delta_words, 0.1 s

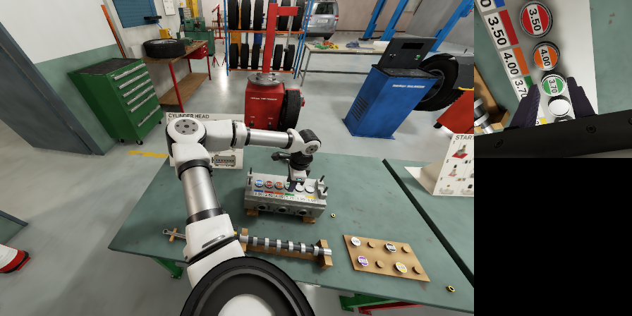R 221 535 397, 0 100 1, 15 -1 99, 40. Base. Camera 1476, 0 69 72, 100 0 0

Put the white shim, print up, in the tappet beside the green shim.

R right 14 up 22 near 10 open 10 B500500500
